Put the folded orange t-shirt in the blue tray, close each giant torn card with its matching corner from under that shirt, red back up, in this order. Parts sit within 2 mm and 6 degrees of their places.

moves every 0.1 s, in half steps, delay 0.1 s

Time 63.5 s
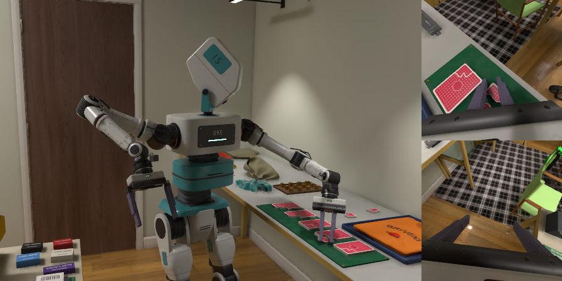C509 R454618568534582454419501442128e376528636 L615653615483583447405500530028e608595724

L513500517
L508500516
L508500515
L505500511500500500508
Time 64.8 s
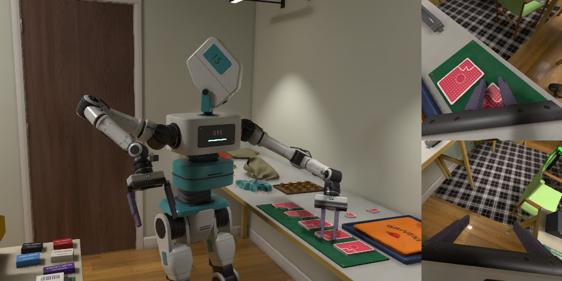C509 R455618568534582454419501442128e376528636 L617651618483583447405500530036e609594727

L499494496
hold
hold
L504480509500498500500
L514462523500496500509
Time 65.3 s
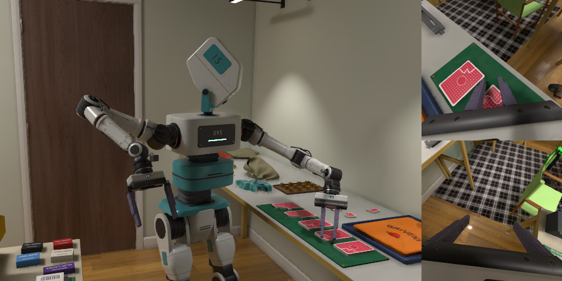C509 R455619568534582454419501442128e376528636 L617650618483583447405500530036e609593727

L533456549500486500500
L545464571502474501519
L551476580502468501500
L551488580502464500510
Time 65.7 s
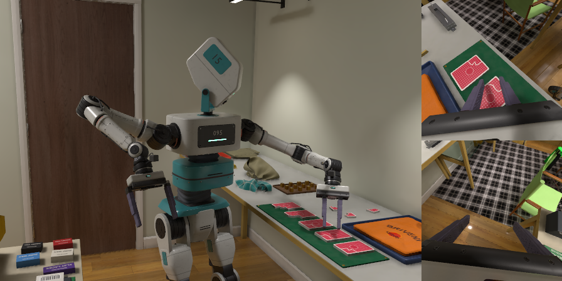C509 R455619568534582454419501442128e376528636 L623642628489583446402500519054e611589737

L550496574502462500500
L546500569502464501508
L545502569502464501500
L545500569502462501505
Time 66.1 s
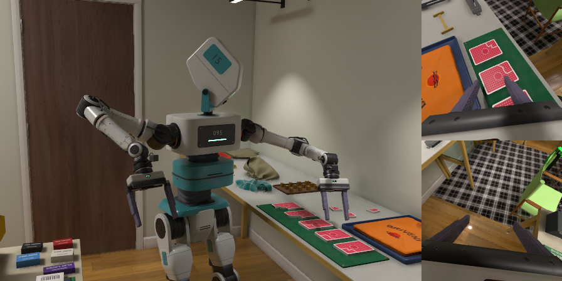C509 R454619568534582454419501442128e376528636 L636640646506584446401500488072e611580756

L546500569502462500500
L547500571502464500500
L546502573502464501500
L547502572502462501500
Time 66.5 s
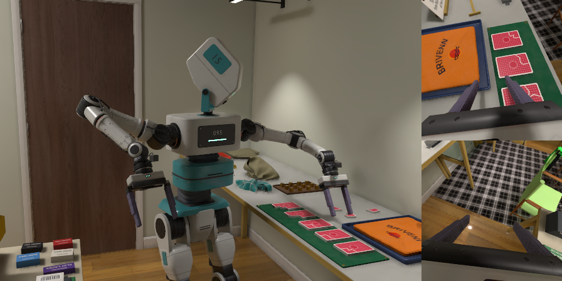C509 R454619568534582454419501442128e376528636 L646640661521585451408500460077e609572766

L545500571502462501500
L546500573502462501503
L546502575502462501500
L548504576502464501500
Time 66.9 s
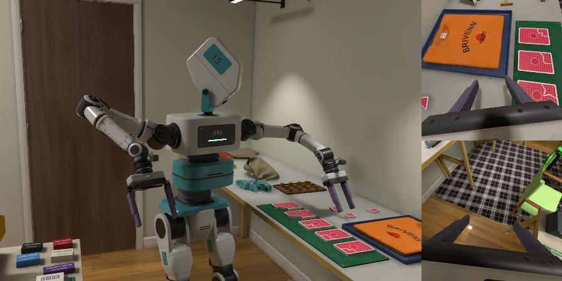C509 R454619568534582454419501442128e376528636 L656641677533586460424499436077e606564773

L549518580502466501500
L549528578502468501500
L539532562502478500500
L527526543500488500500
